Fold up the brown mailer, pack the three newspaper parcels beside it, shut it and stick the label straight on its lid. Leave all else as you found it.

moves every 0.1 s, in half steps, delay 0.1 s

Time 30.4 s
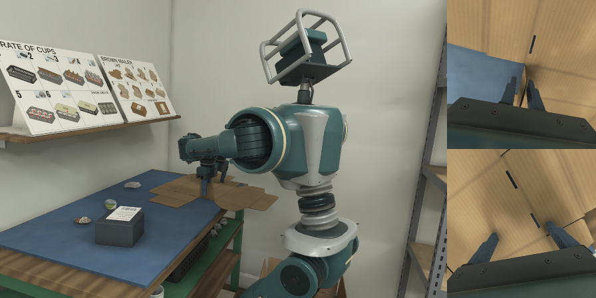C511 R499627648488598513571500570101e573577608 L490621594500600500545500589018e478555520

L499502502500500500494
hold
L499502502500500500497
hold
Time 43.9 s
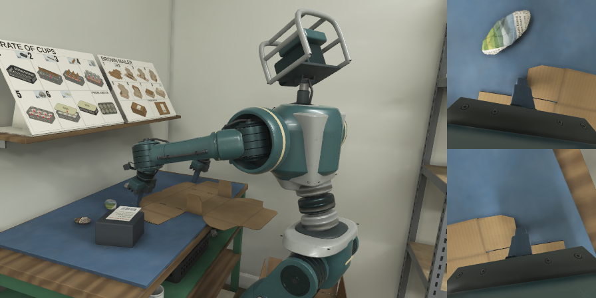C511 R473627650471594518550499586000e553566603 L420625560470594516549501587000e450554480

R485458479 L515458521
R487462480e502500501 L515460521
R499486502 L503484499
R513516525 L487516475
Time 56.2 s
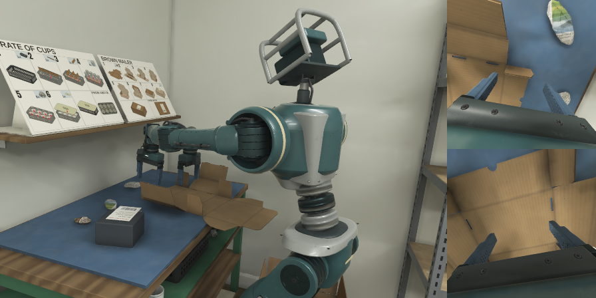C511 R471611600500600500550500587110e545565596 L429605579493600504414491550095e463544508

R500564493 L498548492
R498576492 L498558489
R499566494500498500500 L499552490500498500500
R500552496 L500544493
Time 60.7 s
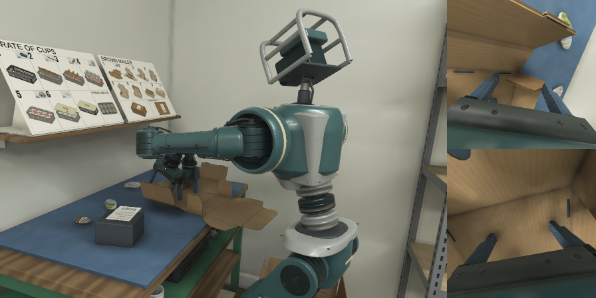C511 R470627598500600500549500587110e545570592 L443609569466592519420461545089e451546485

L537494479477500462500
L536496480477500462496
L532502483479500466500
L529506485483500470496
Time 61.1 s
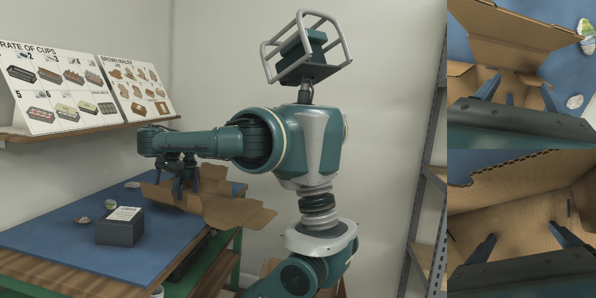C511 R470627598500600500549500587110e545570592 L450607565487599507414485548082e451545487

L526514486488502478500
L522518488493500489496
L515518491495500492500
L505512496496500495496
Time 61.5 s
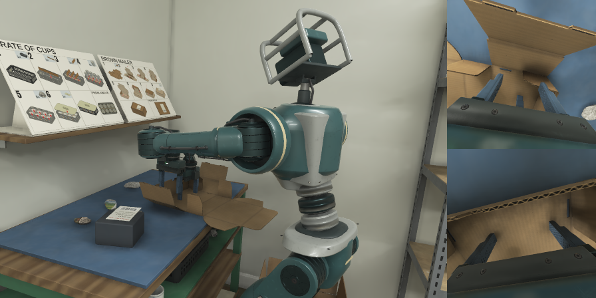C511 R470627598500600500549500587110e545570592 L455608563498600501413498549075e451546488

hold
L504512498498502496497
hold
hold
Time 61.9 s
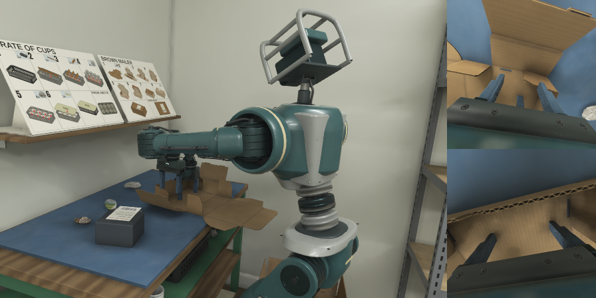C511 R470627598500600500549500587110e545570592 L455608563498600502413498549070e451546488

R500472500 L502510497495500497500
R503426499500500500495e504484517 L501510498
R509398501503500507500e515484529 L499510497496504495500
R522408502505500510483e531494536 L498510496498510496500
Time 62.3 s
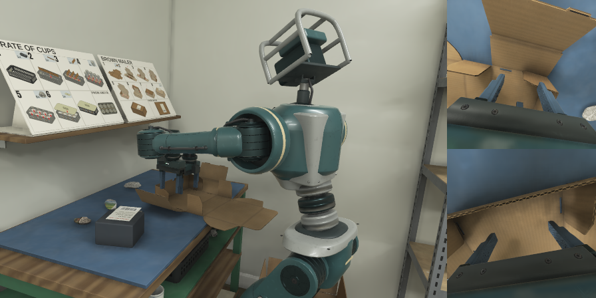C511 R471617598500600500549500587105e545569594 L454608563498600501413498549069e451546488

R544440509510500518500 L497510493497518498500
R563462509514500526479 L495512492497526498500
R573476508517500530500 L494512491498528496500
R573476508517500530479 L494512491498530496500
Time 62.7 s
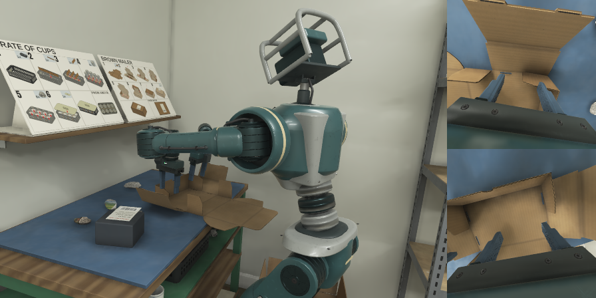C511 R481605600484598509549500587076e558571603 L454608562499600501421499561069e451546487

R572478510517500530500 L494512491497530498500
R572482510517500530478 L494512491497528498500
R573492508517500530500 L495512492497526498500
R573502508517500530479 L495512492498522496500
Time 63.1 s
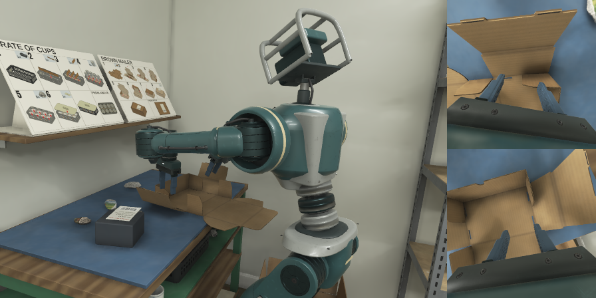C511 R496600601462590522549500587047e581577611 L452608560499600501434499575069e451546485

R575508509517500530500 L497510493498520496500e499496494
R568508508515500529500 L497510493497518498500
R540504504508500517500 L499510497497512498500
R514502500
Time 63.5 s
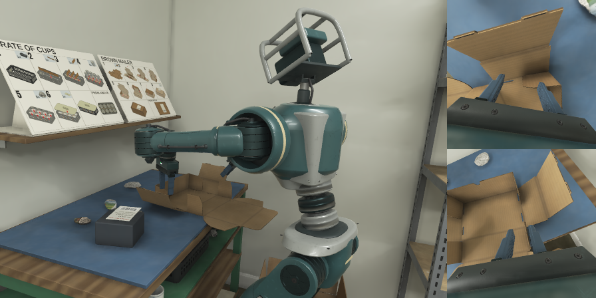C511 R511601603445577531549500587030e607577612 L451608560499600501445499583069e450545484

hold
hold
R499502502500500500500
hold
R499518502500500500497
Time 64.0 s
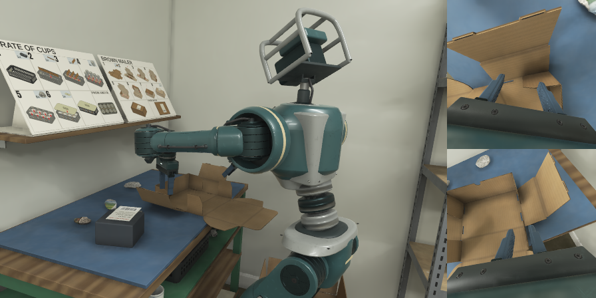C511 R512601603444577532549500587030e610577612 L451608560499600501445499584069e450545484

R496544502
R496564502500500500497
R496568502
R497554501
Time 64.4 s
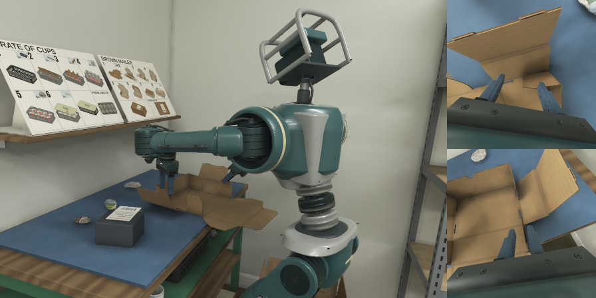C511 R511610603444576532549500587024e612579610 L451608560499600501445499584069e450545484

R497526501
hold
hold
R500500500500500500493
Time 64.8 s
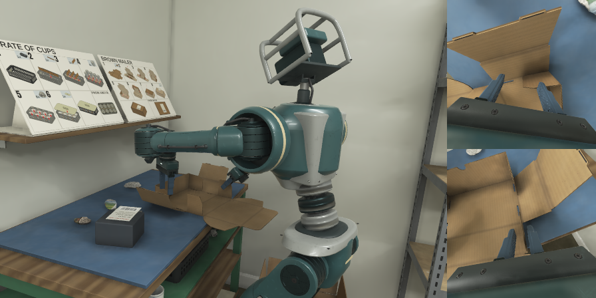C511 R511616603444576532549500587024e613581608 L451608560499600501445499584069e450545484

hold
R500500500500500500493
hold
R499500502500500500496
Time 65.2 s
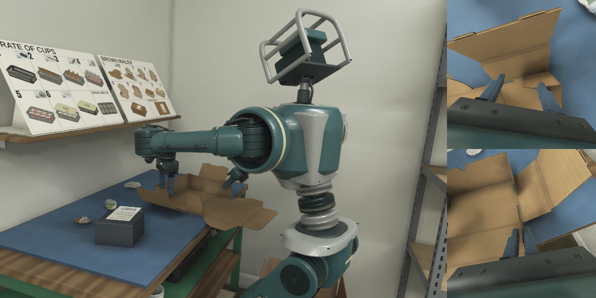C511 R511615603444576532549500587011e613581608 L451608560499600501445499584069e450545484

hold
R499502502500500500497
hold
hold
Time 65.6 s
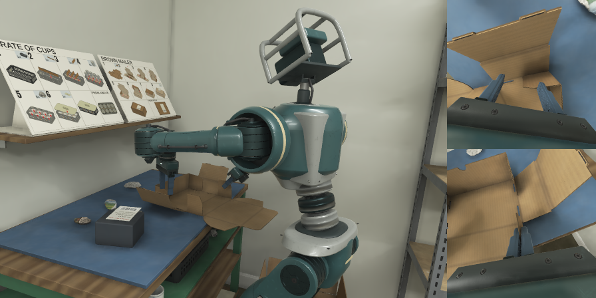C511 R511615603444576532549500587002e613581608 L451608560499600501445499584069e450545484

hold
hold
R500502500500500500504
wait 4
R490498505490502482500
R482494510480502464500
R476494511476500456500 L501510498497502498500
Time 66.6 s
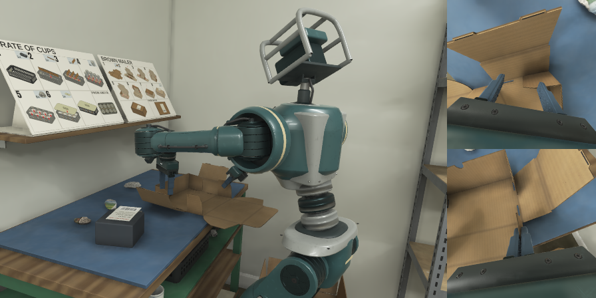C511 R510615604451582528549500587002e611581609 L451608560499600501446499584069e450545484

R476498511476502459500
R476500511475502458500
R474504512474502455500
R474506512476502456500 L498510499
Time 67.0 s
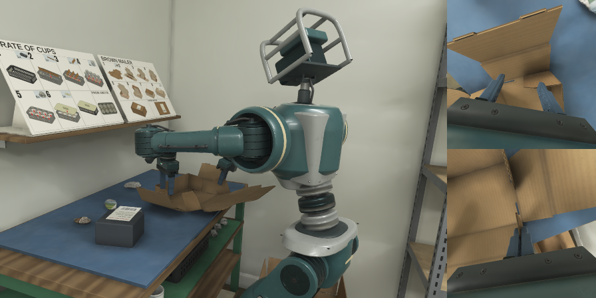C511 R505613606483598510549500587002e586577611 L452608559499600501446499584069e450545484

R473510509476502459500
R472514511479502463500e419464493
R469518511483500470500e427456496
R463526517491502485500e445466493
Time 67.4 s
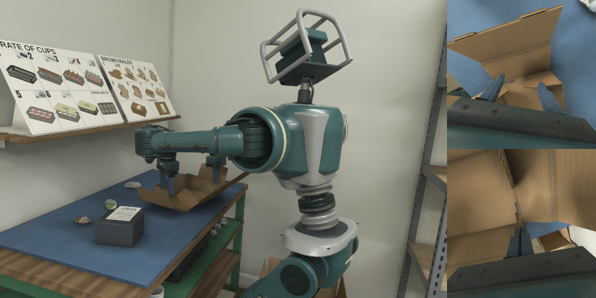C511 R500613609511599495549499587002e568569610 L452608559499600501446499584069e450545484

R459536519497502498500e463486488
R458544518500502504504
R460548518
R464554515
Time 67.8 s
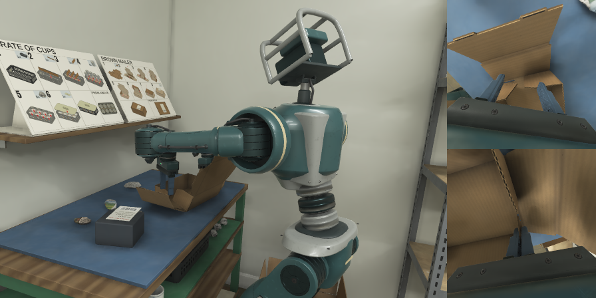C511 R493618613514599492548500588003e560566608 L452608559499600501446499584069e450545484

R469554511 L498508499495496497510
R480540506502502504500 L506502499483478487500
R490530501 L512498503472458477512
L517500511477438481500
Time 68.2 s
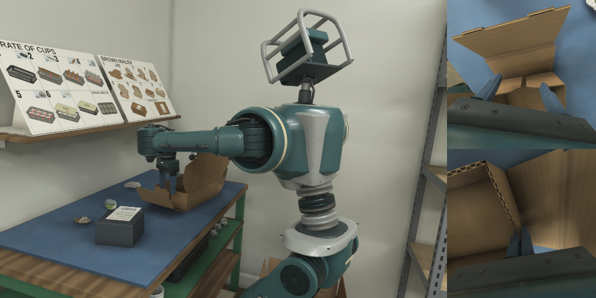C511 R490622615513599493550500587003e556565605 L454606560507599492435511575083e452545490

L517508513489430491497
L510516511501450503500
L498520506507480511492
L494520501506496513500
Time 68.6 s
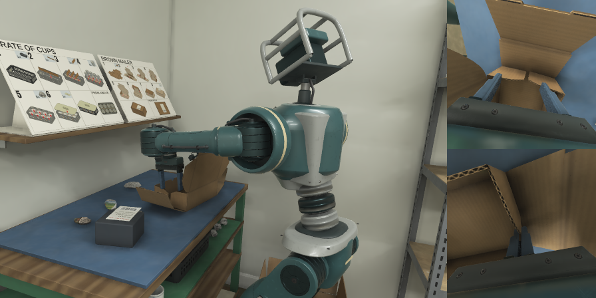C511 R490623615512599493549500587002e556566605 L456607562510599495414511549077e453546491

L494518501504498509494
L492516502502500508500
L493516500501500506500
L493514500501500503500
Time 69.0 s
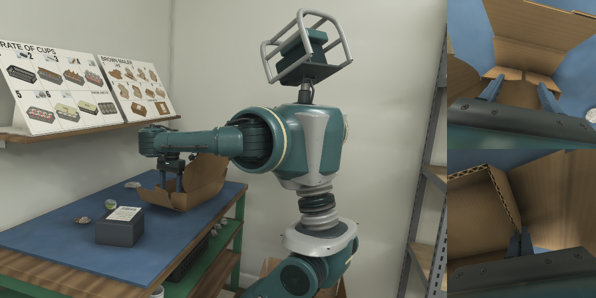C511 R490623615512599493549500587002e556566605 L455608562501600500413501550070e452545488

hold
hold
R498518496502500501518
hold
hold
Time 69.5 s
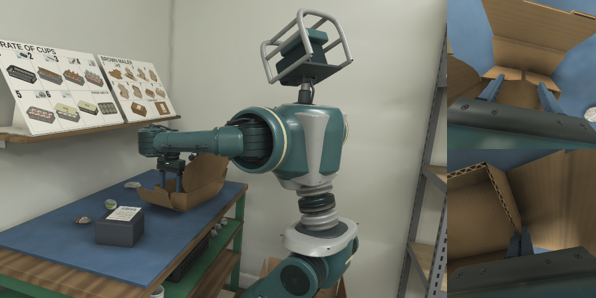C511 R489623615512599493550500587004e556566605 L455608562500600501413500549069e451545488

hold
hold
hold
R502490497
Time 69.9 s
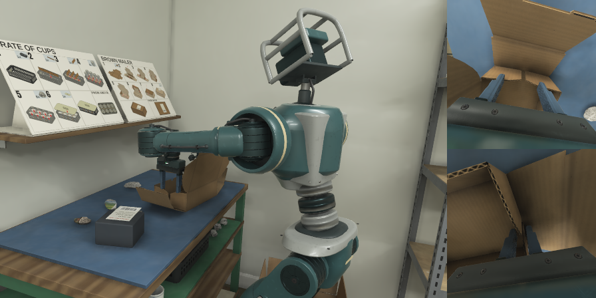C511 R489623615511599494550500587020e556566605 L455608563500600501413499549069e451545488

R502446497
R497410501499498502503
R492396509499500509500
R479412529503502525504
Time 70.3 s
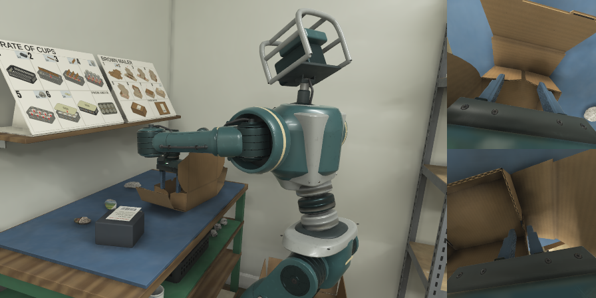C511 R489610615510599494549500587023e557562607 L455608562500600501413500549069e451545488

R457434556508502550500
R452450576507504564500
R462458582501504562500
R487472587489504550500
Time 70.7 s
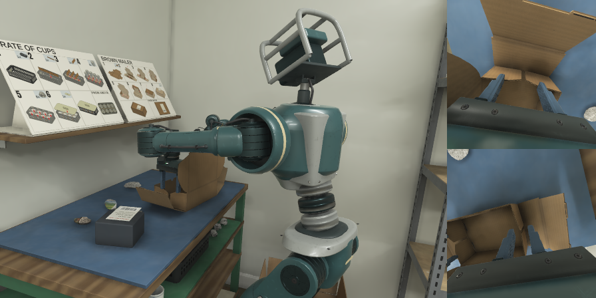C511 R481596627474597498549515586027e565559614 L455608562500600501413500549069e451545488

R520490588476504534500
R540504587466502523503
R544508587463500521500
R537522573468500517500
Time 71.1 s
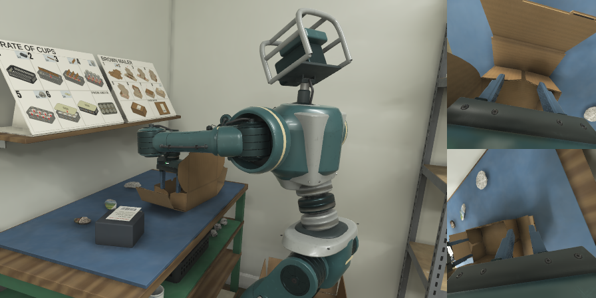C511 R487594648450584479543545578030e575560617 L455608562500600501413499549069e451545488

R524540551475500513500
R515554536481500512500
R512550526485500509500
R506530513
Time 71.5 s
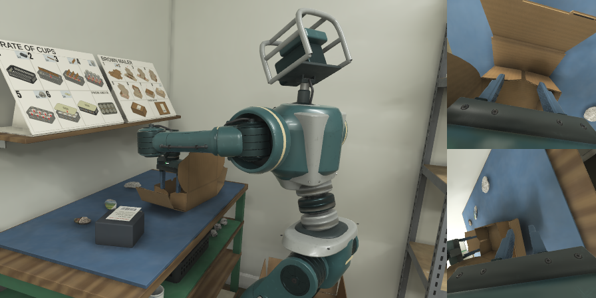C511 R492603657442574466538561569030e569557616 L455608562500600501413499549069e451545488

hold
hold
hold
hold
hold
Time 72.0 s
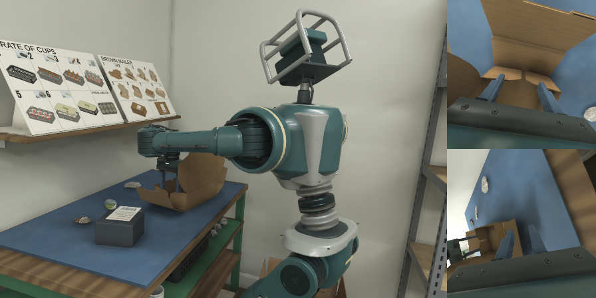C511 R492604657442574466538562569030e568557616 L455608563500600501413499549069e451545488

R497504501
hold
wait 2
R490524486493500503500
R479542470487498506508
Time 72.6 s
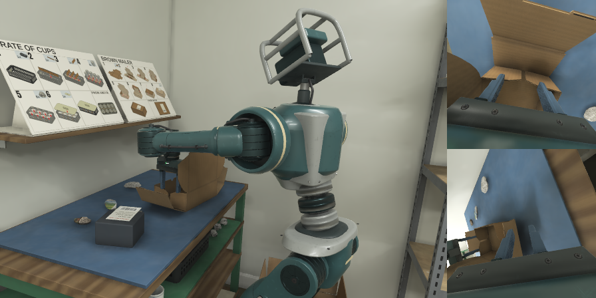C511 R492604657442574466538562569030e567557615 L455608563500600501413499549069e451545488

R471534453479498510500
R468502446474500514518
R467486441471500515500
R465478440475500513512
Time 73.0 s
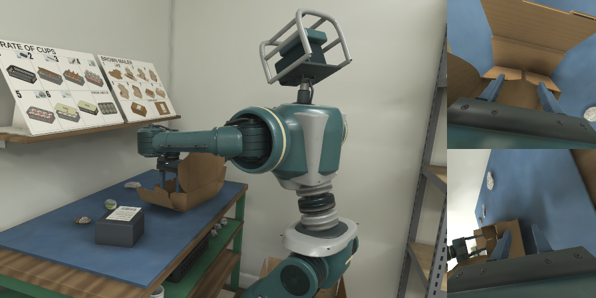C511 R486608646436562454532575558049e566563612 L455608563500600501413499549069e451545488

R464482437486500508500
R466488438493500503510
R468498439e511540483
R468508439500500500497
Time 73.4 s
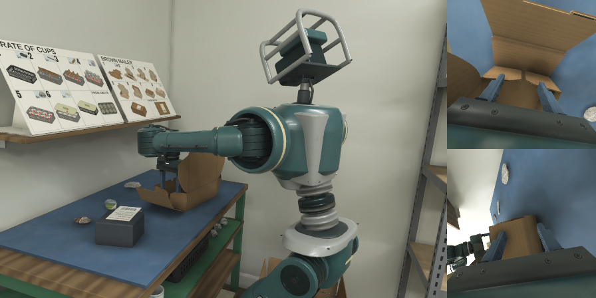C511 R479605635433555449528581551067e569570611 L455608563500600501413499549069e451545488

R467522444507500497500
R471532448514498492490
R481532467526500486500
R489530484537500479492
